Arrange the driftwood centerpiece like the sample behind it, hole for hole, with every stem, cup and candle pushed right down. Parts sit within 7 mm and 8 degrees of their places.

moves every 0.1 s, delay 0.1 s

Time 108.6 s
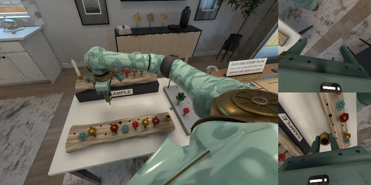C544 R463604345502600501507501400030e529558347 L376577208500600501428500431110e395539137 E457544

R502500501500500501500 B513524537
B507513520
hold
R504501501
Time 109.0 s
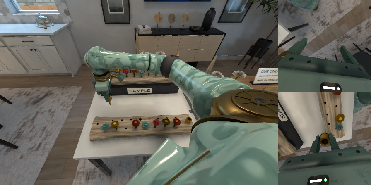C544 R463603345502600502507501400030e534558347 L376577208500600501428501431110e396539140 E457544

hold
hold
hold
hold
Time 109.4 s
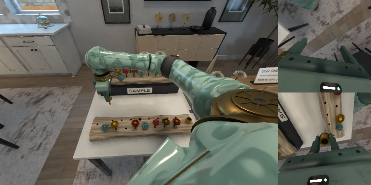C544 R463604345501600501507501400030e534559346 L376576208500600500428500431110e395539140 E457544

hold
hold
hold
R499501499
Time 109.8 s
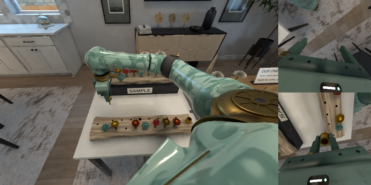C544 R463604345501600501507501400030e534558346 L376576208500600500428500431110e395539140 E457544

R496504497
R491509494
R482518489
R473525484
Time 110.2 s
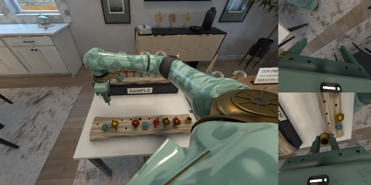C544 R460606343501600501507501400030e530561345 L376576208500600500428500431110e395539140 E457544

R467530481
R464531480
R466532481
R471530483
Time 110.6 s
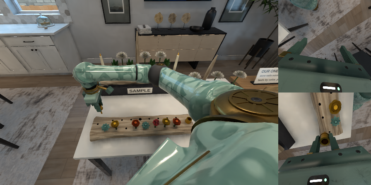C544 R445620335502600501507501400030e516568339 L376576208500600500428500431110e395539140 E457544

R482524489
R492518495
R498510499
hold
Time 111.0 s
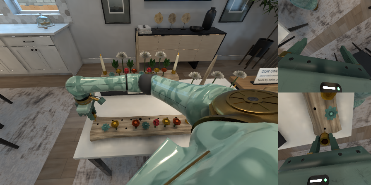C544 R441627332502600501507501400030e512572335 L376576208500600500428500431110e395539140 E457544

hold
hold
R503505500
R505511500
R504514500
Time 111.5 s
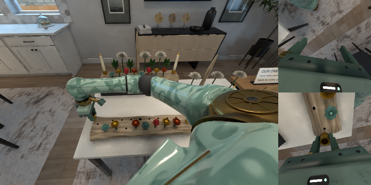C544 R441629332501600502507501400030e513573335 L376576208500600500428500431110e395539140 E457544

R501515500
R500516500
R500518499
R500517500
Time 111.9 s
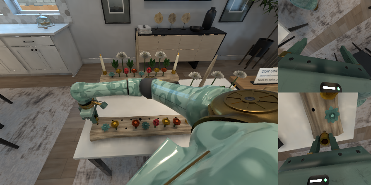C544 R442636332501600501507501400030e513576333 L376576208500600500428500431110e395539140 E457544

R500517500
R500514500
R501511500
R501507500
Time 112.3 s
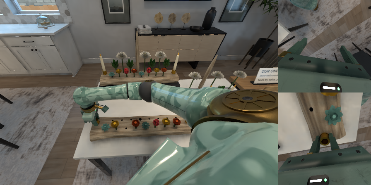C544 R442641332501600502507501400030e512579331 L376576208500600500428500431110e395539140 E457544

R500503500
hold
hold
R500501500500500500512
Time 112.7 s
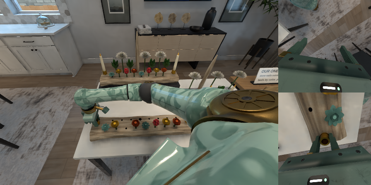C544 R442642332501600502507501400030e512579331 L376576208500600500428500431110e395539140 E457544

hold
hold
hold
R501497500
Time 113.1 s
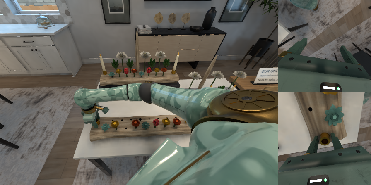C544 R442642332501600502507501400042e512579331 L376576208500600500428500431110e395539140 E457544

R501490500
R500481500
R501472500
R508465503
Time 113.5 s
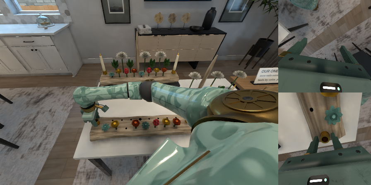C544 R442636332501600502507502400042e513576333 L376576208500600500428500431110e395539140 E457544

R519461507
R533467511499500500500
R545480515e543490519
R553493517
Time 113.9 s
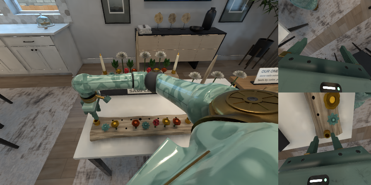C544 R451622335500600501507501400042e525570341 L376576208500600501428500431110e395539140 E457544

R555499518
R555499518
R554499518
R555499518
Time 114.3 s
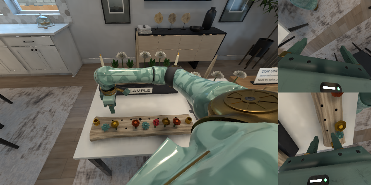C544 R473620342501600501507501400042e547567345 L376576208500600501428500431110e395539140 E457544

R555500518
R554499518
R554499518
R554499518
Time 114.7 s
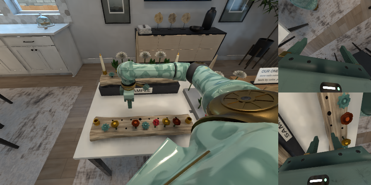C544 R498619351501600500507500400042e569562342 L376576208500600501428500431110e395539140 E457544

R554499518
R554499518
R554499518
R554499518
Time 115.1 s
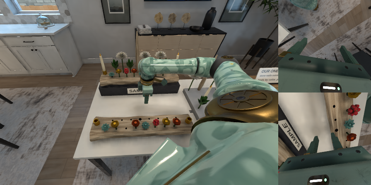C544 R521618358501600500507500400042e587552336 L376576208500600501428500431110e395539140 E457544

R553499518
R553499518
R553498517
R554498518
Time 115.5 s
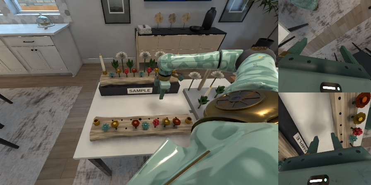C544 R540617364501600499507499400042e599540328 L376576208500600501428500431110e395539140 E457544

R554499518
R552499517
R550499516
R542499514
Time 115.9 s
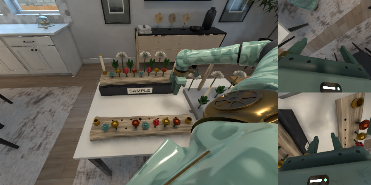C544 R562616371501600499507499400042e604532321 L376576208500600501428500431110e395539140 E457544

R529500510
R516500505
R506500502
hold
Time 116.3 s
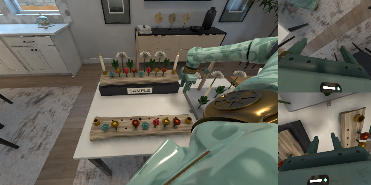C544 R573615375501600499507499400042e605530320 L376576208500600500428500431110e395539140 E457544

hold
hold
hold
Re503504497
Re505508495
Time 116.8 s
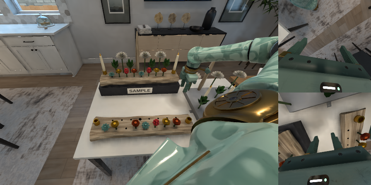C544 R573615375502600499507499400042e606531319 L376576208500600500428500431110e395539140 E457544

Re504510497
R501501500e505509495
Re504509496
R500501500500499499500
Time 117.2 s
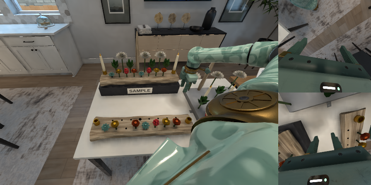C544 R573615375501600499507499400042e607535318 L376576208500600500428500431110e395539140 E457544

Re502506498
hold
hold
hold
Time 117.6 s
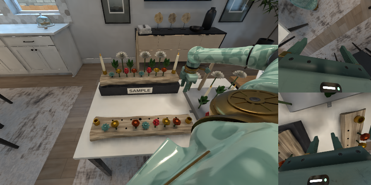C544 R573615375502600499507499400042e607537318 L376576208500600501428500431110e395539140 E457544

B498498500
B492492499
B486485499
B482480499
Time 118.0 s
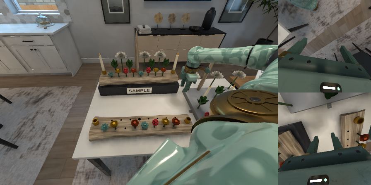C544 R573614375503600499507499400042e608537318 L376577208500600501428500431110e396539140 E457544

B483481499
B487486499
hold
hold
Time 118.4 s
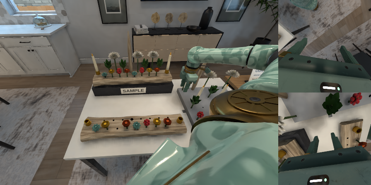C544 R572615375502600499508499400042e607537318 L376576208499600500428500431110e394539140 E457544

hold
hold
hold
hold
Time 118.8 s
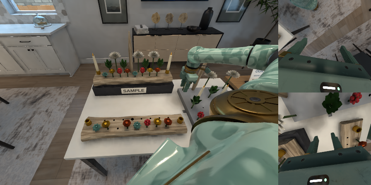C544 R573615375502600499507499400042e607537318 L376576208500600500428500431110e395539140 E457544

hold
hold
hold
hold
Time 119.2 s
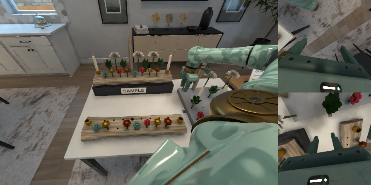C544 R573615375502600499507499400042e607537318 L376576208500600500428500431110e395539140 E457544

R506501502
R514500504
R527499508
R539498512
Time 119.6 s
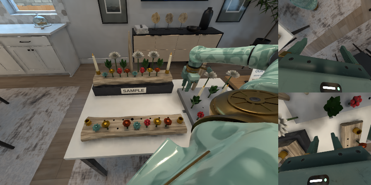C544 R581614377502600499508498400042e608536317 L376576208500600501428500431110e395539140 E457544

R547498515
R550498516
R551497516
R551497516
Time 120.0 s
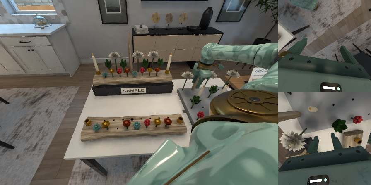C544 R598613383502600498508498400042e608536316 L376576208500600501428500431110e395539140 E457544

R548499516
R543501514501501500500
R528506509
R514511505
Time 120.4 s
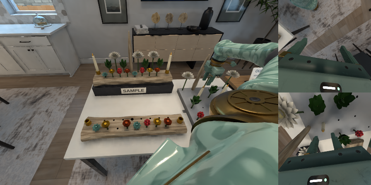C544 R616613388501600498507498400042e606538320 L376576208500600501428500431110e395539140 E457544

R504509502
hold
R500502500
hold
R500503500
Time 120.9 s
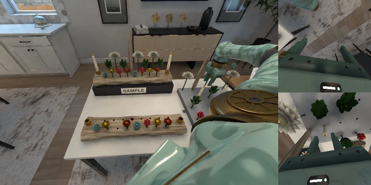C544 R617615388502600499507498400042e605539321 L376576208500600501428500431110e395539140 E457544

R497513499
R495524499500499500500
R495531500
R497532500
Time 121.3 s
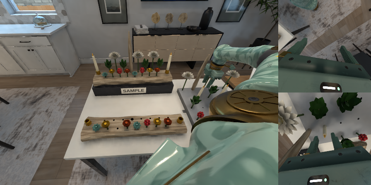C544 R615621388502600498508498400042e603541324 L376576208500600501428500431110e395539140 E457544

R499528500
R499522500
R500514500
R500508500
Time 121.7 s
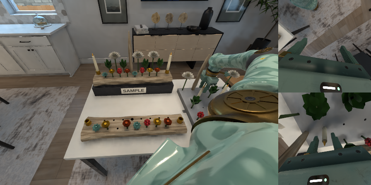C544 R614631388502600498508498400042e600544327 L376576208500600501428500431110e395539140 E457544

R501504500
hold
hold
R500501500500500500471
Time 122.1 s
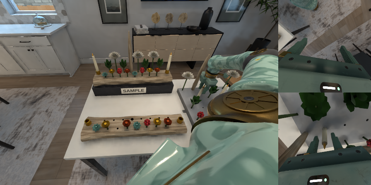C544 R615632388502600499508498400042e599545327 L376576208500600500428500431110e395539140 E457544

hold
hold
hold
R500500500
R500494500500500500496
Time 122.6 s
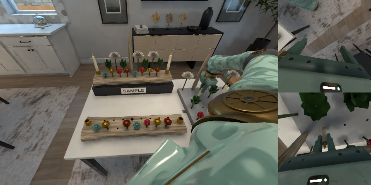C544 R615632388502600499508498400016e599545327 L376576208500600500428500431110e395539140 E457544

R500486500
R501478500
R500472499
R494466497
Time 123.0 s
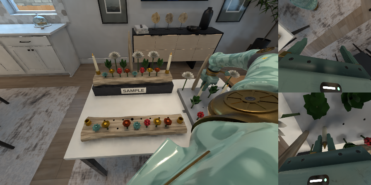C544 R615624388502600499508498400016e603541324 L376576208500600500428500431110e395539140 E457544

R485464495e516491482
R469473490e514492482
R454484486
R446492483
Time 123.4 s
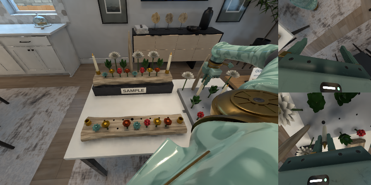C544 R603612385502600499507499400016e608537317 L376576208500600500428500431110e395539140 E457544

R443496482
R443498481
R443498481
R443497481
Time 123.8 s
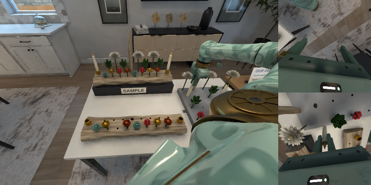C544 R583610379503600500507500400016e609535316 L376576208500600500428500431110e395539140 E457544

R442498482
R443498482
R443497482
R444497481
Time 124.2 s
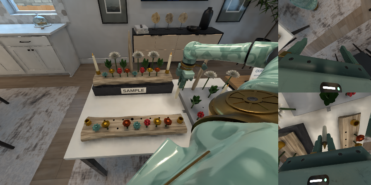C544 R559608372502600500507500400016e605537321 L376576208500600500428500431110e395539140 E457544

R444497482
R444496482
R444496482
R444497482e469512526
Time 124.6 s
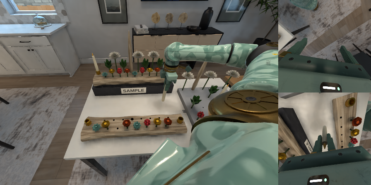C544 R536606365502600500508500400016e595543331 L376576208500600500428500431110e395539140 E457544

R444497482e465511525
R444495483
R445497482
R445496482
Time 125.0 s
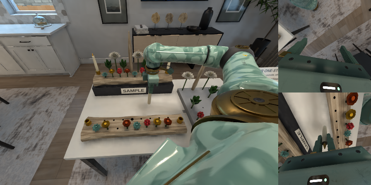C544 R512605358502600501507500400016e579548341 L376576208500600500428500431110e395539140 E457544

R445496482
R444496482
R444496483
R445497482
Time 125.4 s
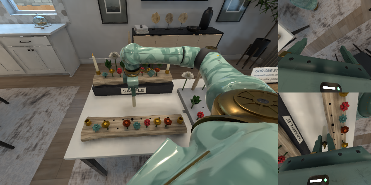C544 R486603350502600501507501400016e557550348 L376576208500600500428500431110e395539140 E457544

R445496482
R445496482
R445496482
R444496483
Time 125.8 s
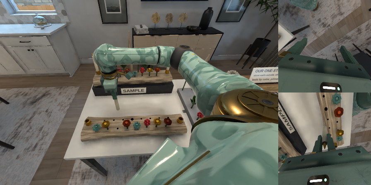C544 R463601343502600501507501400016e534550348 L376576208500600500428500431110e395539140 E457544

R444496483
R444496482
R445496482
R447497483
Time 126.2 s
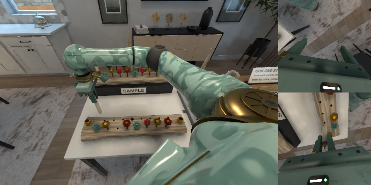C544 R443599337502600501507501400016e510548341 L376576208500600500428500431110e395539140 E457544

R452499485
R466505490
R482510496
R495510499
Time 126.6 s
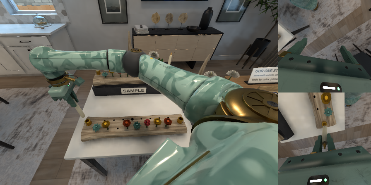C544 R426599331502600502507501400016e496548332 L376576208500600500428500431110e395539140 E457544

R500505501
hold
hold
R508506502
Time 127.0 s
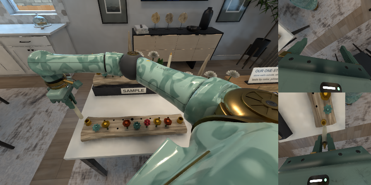C544 R425601331501600502507502400016e496549332 L376576208500600500428500431110e395539140 E457544

R515510504
R513513503
R506514501
R501515499
